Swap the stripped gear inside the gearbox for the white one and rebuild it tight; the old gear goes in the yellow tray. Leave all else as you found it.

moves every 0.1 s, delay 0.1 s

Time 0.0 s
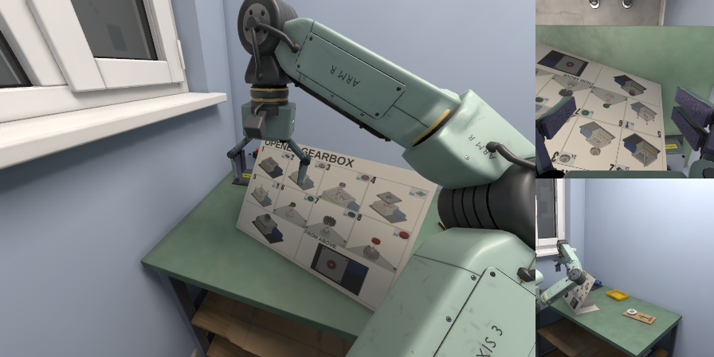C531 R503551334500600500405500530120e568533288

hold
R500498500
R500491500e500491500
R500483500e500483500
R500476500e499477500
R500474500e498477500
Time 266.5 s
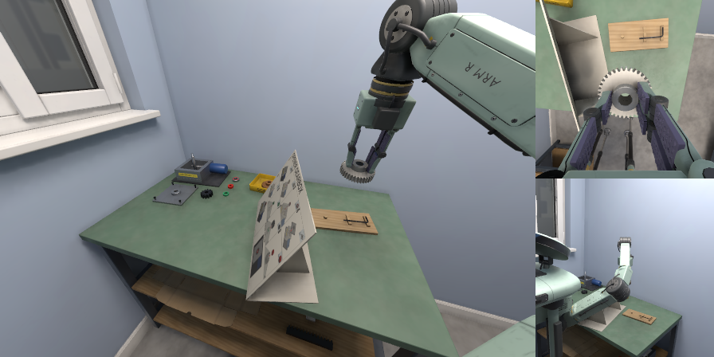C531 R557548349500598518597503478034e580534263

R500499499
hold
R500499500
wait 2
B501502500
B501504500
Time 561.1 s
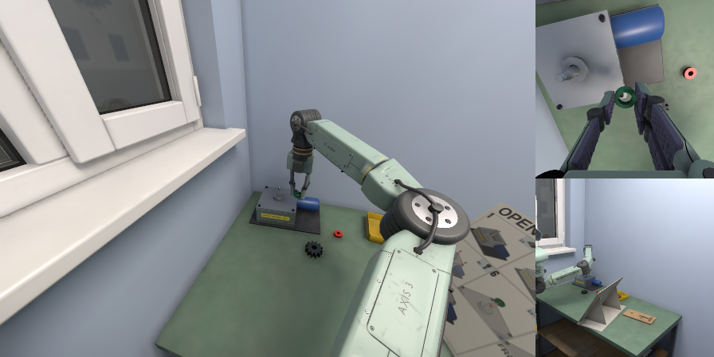C531 R528595388499600499592500461027e564558309

R470491528501488499500
R478499520501492500500
R485505514501496500500
R494506507
R498503503500499500500
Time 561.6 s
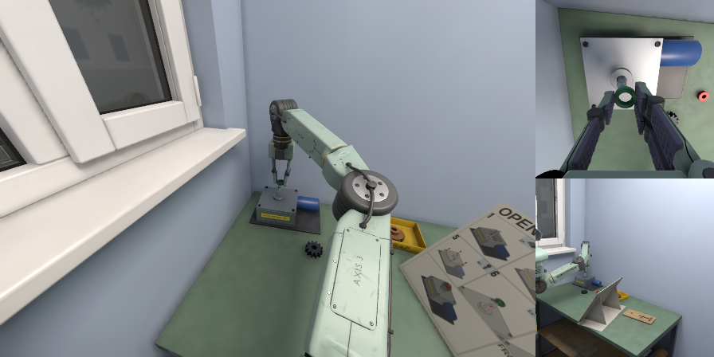C531 R514592401500600499598500478027e547556321

hold
R500501500500500500500
hold
hold
R500503500
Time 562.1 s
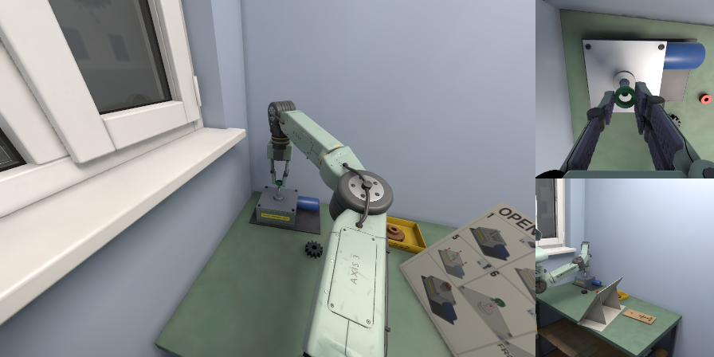C531 R514593401500600500598500478027e546557321

R499506501500501500500
R499510501
R499512500
R500513500
R501514500
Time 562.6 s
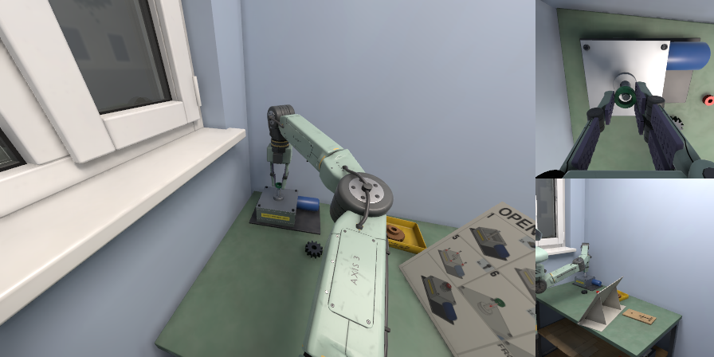C531 R513597402500600500597500477027e547559321

R500517500
R500519500
R500518500
R500514500
R500507500
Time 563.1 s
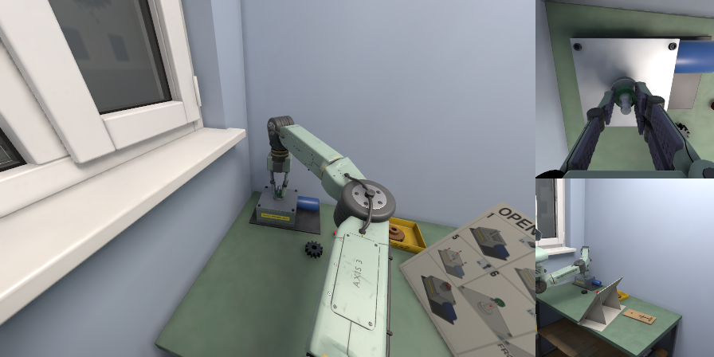C531 R514604402500600499597499477027e550563321

hold
hold
R500501500500500500512
hold
hold
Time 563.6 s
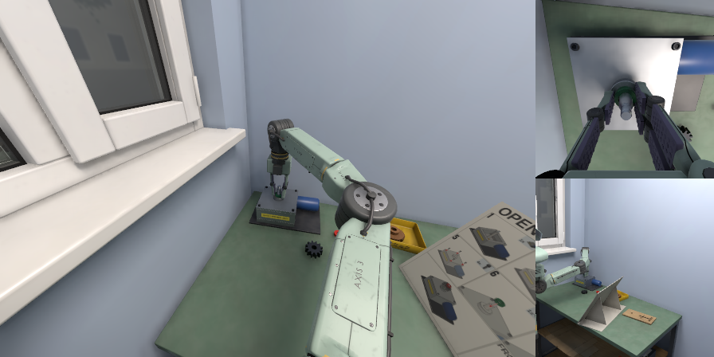C531 R514607402500600500597500477028e550563321

hold
hold
hold
R500494500
R500483500
R502472497
